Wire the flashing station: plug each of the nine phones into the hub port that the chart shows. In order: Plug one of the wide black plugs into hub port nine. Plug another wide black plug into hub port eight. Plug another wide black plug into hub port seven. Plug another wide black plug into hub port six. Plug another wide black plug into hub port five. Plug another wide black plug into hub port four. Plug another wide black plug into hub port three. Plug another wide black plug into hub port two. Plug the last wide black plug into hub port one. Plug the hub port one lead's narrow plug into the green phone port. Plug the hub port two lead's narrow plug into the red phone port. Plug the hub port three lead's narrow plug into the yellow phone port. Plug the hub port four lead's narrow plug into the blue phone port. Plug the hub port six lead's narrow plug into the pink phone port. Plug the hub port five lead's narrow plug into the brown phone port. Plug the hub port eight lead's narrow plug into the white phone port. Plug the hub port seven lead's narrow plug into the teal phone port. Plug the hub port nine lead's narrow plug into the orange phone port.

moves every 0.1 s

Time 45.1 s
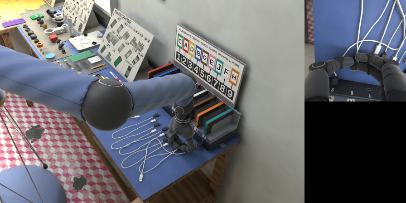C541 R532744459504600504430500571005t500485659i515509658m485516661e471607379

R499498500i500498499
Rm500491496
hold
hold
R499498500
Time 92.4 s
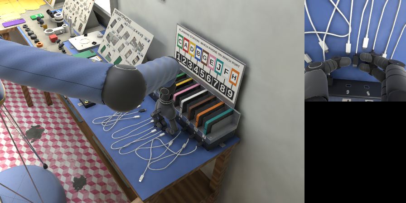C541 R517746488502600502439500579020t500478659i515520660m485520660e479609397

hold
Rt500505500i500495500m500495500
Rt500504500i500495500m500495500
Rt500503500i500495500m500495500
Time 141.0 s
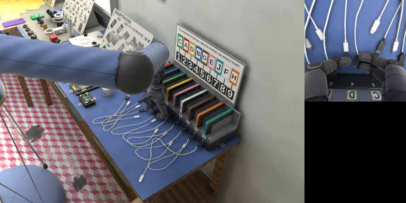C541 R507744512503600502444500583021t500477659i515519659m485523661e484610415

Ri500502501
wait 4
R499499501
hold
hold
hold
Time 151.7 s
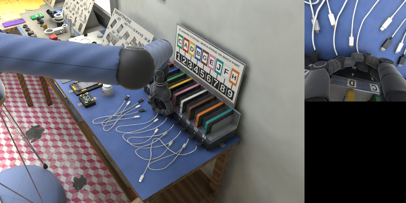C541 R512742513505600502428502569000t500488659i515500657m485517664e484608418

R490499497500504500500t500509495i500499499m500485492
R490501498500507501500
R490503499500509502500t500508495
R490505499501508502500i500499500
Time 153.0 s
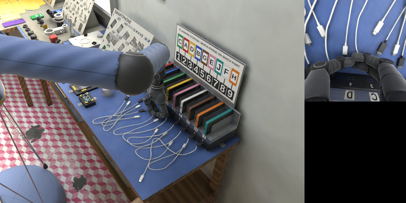C541 R507745512503600503437500578000t500487660i515500658m485517663e484611415

Rt500497500i500503500m500503500
Rt500496500i500505500m500505500
Rt500493500i500513501m500507499
Rt500493499i500517501m500505498
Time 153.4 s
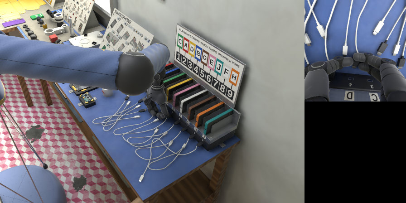C541 R507745512503600503437500578008t500482659i515506658m485521663e484611415

Ri500514502m500500498
Rt500498499m500498498
Ri500504501
hold
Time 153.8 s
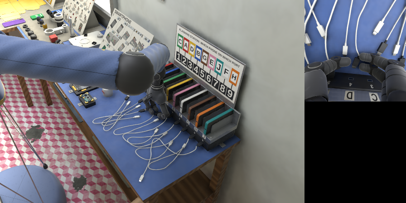C541 R507745512503600503437500578021t500477658i515520660m485521660e484611415

hold
hold
R499499502500507500500e501501504
R499499503500513500500
R499499504499516500500
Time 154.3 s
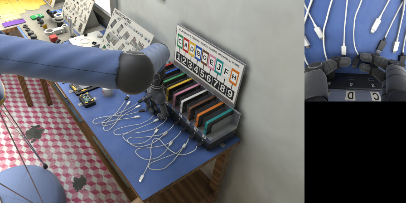C541 R507745513503600502445500583021t500478658i515520660m485521660e484611416

R499499504499516500500
R499500503500510500500
R498502500
R494502498
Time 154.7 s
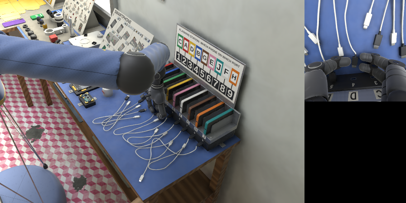C541 R507746514503600502458500591021t500478658i515520660m485521660e484612417

R491500497
R491500496
R493500497
Rm500499500
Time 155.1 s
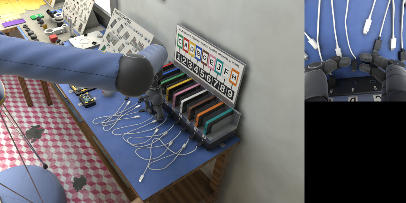C541 R504747513503600502458500591020t500478658i515520659m485521660e484613416

Rt500501501
hold
hold
Rt500505500i500496501m500495500
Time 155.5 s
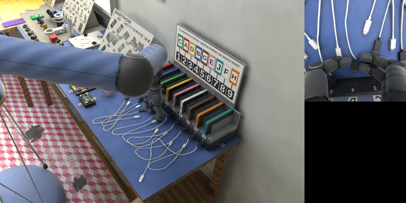C541 R504747513503600502458500591019t500479658i515520660m485521660e484613416

R498500500
Ri500495500m500495500
Rt500503500i500495500m500495499
Rt500498500i500495500m500500499
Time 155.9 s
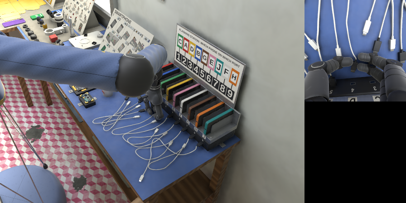C541 R504747513503600502458500591010t500483658i515515660m485516660e484613416

hold
Ri500496501m500501500
Ri500496501
Ri500496501
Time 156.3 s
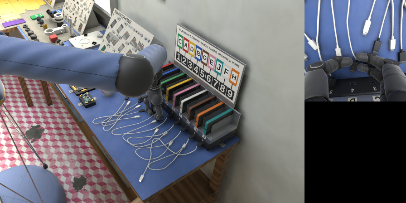C541 R504747513503600502458500591009t500481658i515510659m485517660e484613416

Rt500502500i500501500m500499500
Rt500506498i500499499m500496498
Rt500509496i500496497m500493497
R499499500m500493497
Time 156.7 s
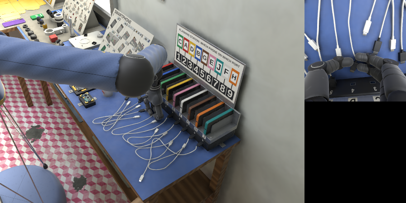C541 R504747513503600502458500591005t500484657i515508659m485516660e484613416

Rt500507497i500495498
hold
Rt500508496m500492497
Ri500495498
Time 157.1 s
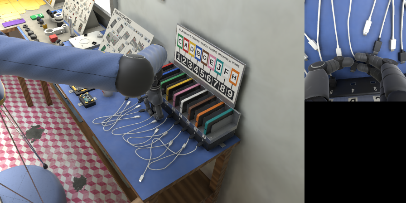C541 R504747512503600502458500591004t500484658i515507659m485516660e484613416

hold
hold
R500488499500499500500
R501479498500497500500t500508496e500488497
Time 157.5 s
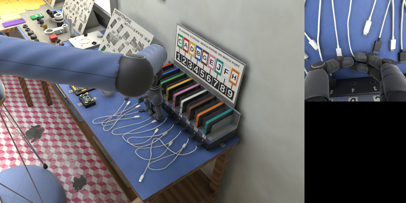C541 R504745512503600502457500590004t500484658i515507659m485516660e484612415

R501481497500492499500e501488497
R501490498499486498500
R501497497499483498500
R502498498499484499500
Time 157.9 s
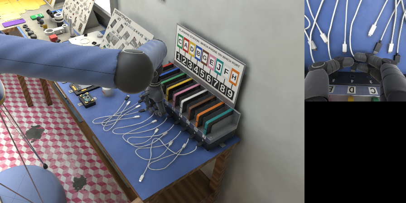C541 R505741511505600502442501581004t500485658i515506659m485516660e483608414

R503499497499486499500
R503500497499489499500
R501500497500494499500
hold
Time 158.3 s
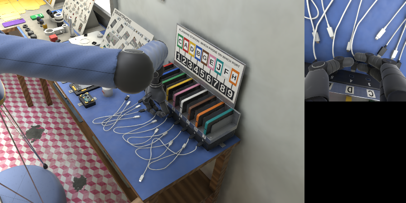C541 R507741510505600501430503571003t500485658i515506659m485516660e483608413

hold
hold
R503498503499498500500t500508496i500495498m500491496
R507497505499496500500
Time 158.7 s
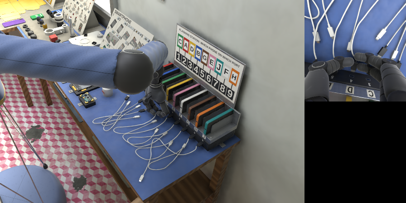C541 R507741510505600501429503571003t500485658i515506659m485516660e483608414

R508497506
R506498505i500495497
R503499503
R501499501
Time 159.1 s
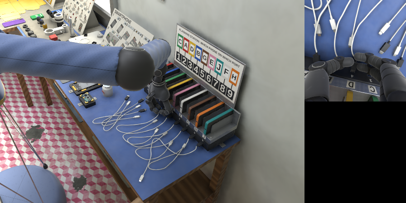C541 R510741512505600501427503569003t500485658i515506659m485516661e484608416

hold
hold
hold
R499499501
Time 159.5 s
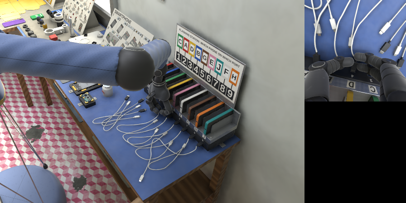C541 R511741512505600501427503569003t500485658i515506659m485516661e484608416

R500499502
R501500502
R502500502
hold
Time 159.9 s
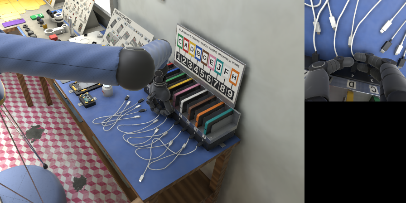C541 R511742513505600501427503569003t500485658i515506659m485516661e484608417

hold
hold
R498498500
R497498500
R497498500
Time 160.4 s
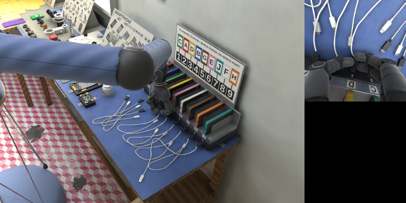C541 R511742513505600501427503569003t500485659i515506659m485516661e484608417

hold
R500498501
hold
R500498501
R500498501
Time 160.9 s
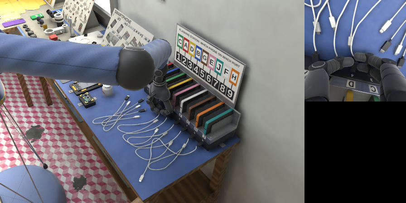C541 R511742513505600501427503569003t500485659i515506659m485516661e484608417

hold
hold
R498498500
hold
R498498499501500501500
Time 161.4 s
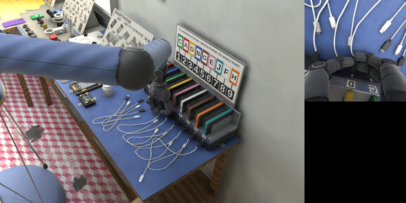C541 R511741513505600501427503569003t500485659i515506659m485516661e484608417

R498498499502500501500
R498499498502500501500
R499499499
Re501499501
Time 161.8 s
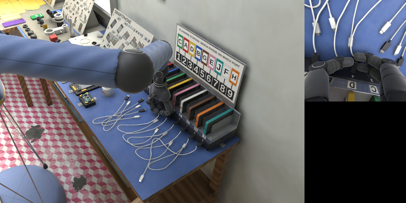C541 R511742512504600503427500569003t500485659i515506659m485516661e484608415

hold
hold
R499498501
R500498501
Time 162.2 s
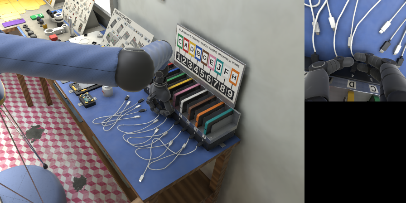C541 R511742513504600503427500569003t500485659i515506659m485516661e484608415

R501498501
R501498501
hold
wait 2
R499498500
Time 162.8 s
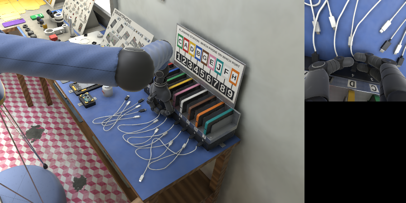C541 R511741513504600503427500569003t500485659i515505659m485516661e484608416

hold
R500499499
R500499500
hold
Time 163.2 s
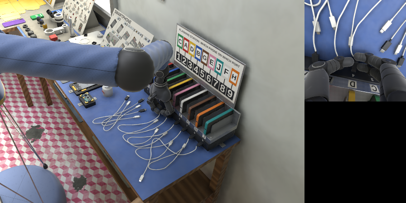C541 R512742513504600503427500569003t500485659i515505659m485516661e484608416

R500498501
hold
hold
R498498500
R497498499
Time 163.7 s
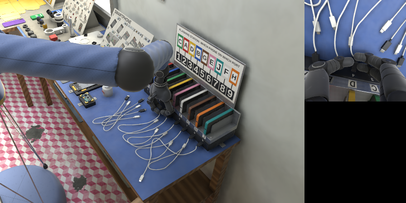C541 R512741513504600503427500569003t500485659i515505659m485516661e484608415

hold
R498498499
hold
hold
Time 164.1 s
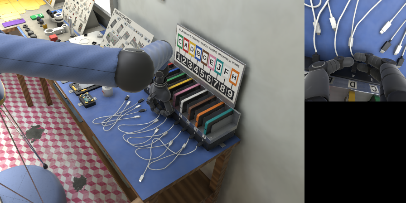C541 R511741512504600503427500569003t500485659i515505659m485516661e484608415

hold
R499499501501500500500
R499498501501500501500
hold
R500498501
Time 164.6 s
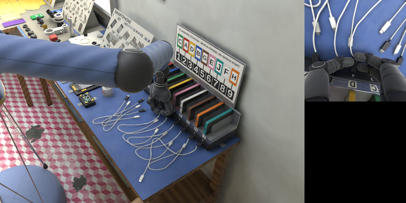C541 R511741512503600504427499569003t500485659i515505659m485516661e484608414

hold
R500498502
hold
hold
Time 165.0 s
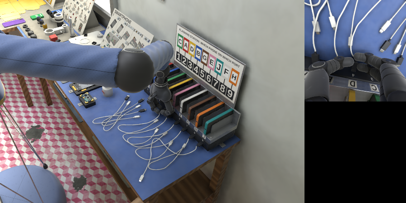C541 R512741513503600504427499569003t500485659i515505659m485516661e484608415

hold
R499499500
R498498499
R497498499
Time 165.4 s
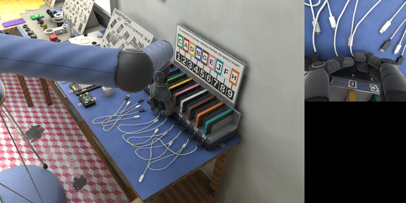C541 R511741512503600504427499569003t500485659i515505659m485516661e484608415

hold
hold
hold
R500499501t500512493i500493496m500487494
Rt500513492
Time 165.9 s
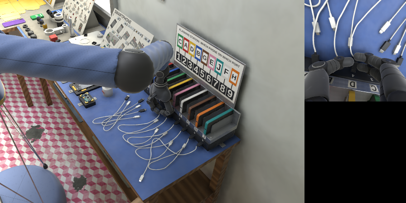C541 R511741512503600504427499569003t500485659i515505659m485516661e484608415

R501499502i500492496
Rt500513492m500486493
R501498502
Rt500514492m500485493
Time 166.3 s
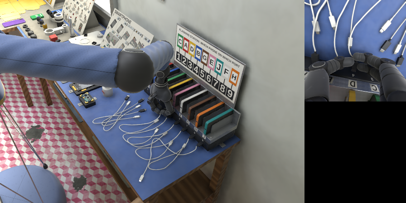C541 R512742513503600504427499569001t500486659i515503658m485516661e484608415

R501498502
hold
hold
R500498502501503500500
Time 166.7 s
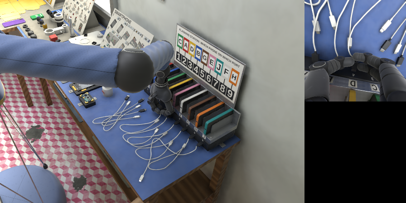C541 R512741513503600504427499569001t500486659i515503658m485516662e484608415

R500498502501506500500
R500499502500507500500
R500499502499507500500
hold
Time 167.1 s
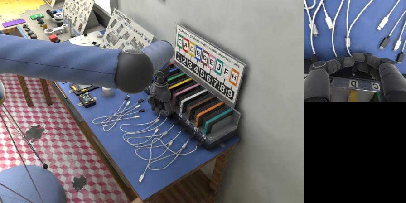C541 R512742513503600504434499575001t500486659i515502658m485517662e484609415

R501498501
hold
hold
Rt500515490i500492495m500483491
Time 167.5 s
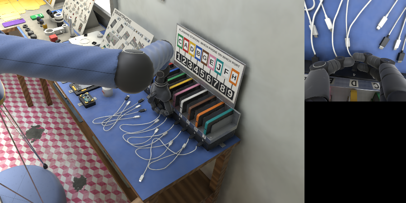C541 R512741513503600504434499575001t500487659i515502658m485517662e484609415

R501499502m500482491
R502498502t500516490
R502498502i500492495
hold
hold
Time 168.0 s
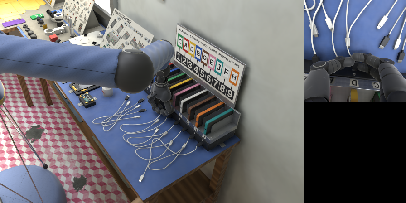C541 R512741513503600504434499576000t500487659i515501658m485517662e484609415

R502499502
R502499503
R503498504
R504498504
